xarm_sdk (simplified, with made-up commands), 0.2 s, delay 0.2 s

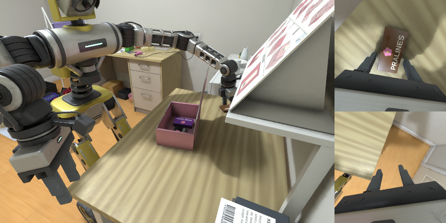R 435 -340 162, 18 0 -98, 70 -71 12, 45. L 536 408 15, 12 13 -98, 71 -70 0, 74. Base. Camera 729 -413 473, -49 70 -52, 82 57 -1
right.set_servo_cartesian([435.3, -340.5, 161.8, 172.8, -7.1, 45.5])
right.set_gripper_position(350)
left.set_servo_cartesian([536.3, 407.7, 15.0, -179.9, -10.1, 45.2])
left.set_gripper_position(572)
base.move(0.0, 0.0, 0.0)

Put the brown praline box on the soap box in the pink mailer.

left.set_servo_cartesian([536.1, 407.8, 15.3, -179.9, -10.1, 45.2])
left.set_gripper_position(526)
base.move(-0.2, 0.0, 0.0)
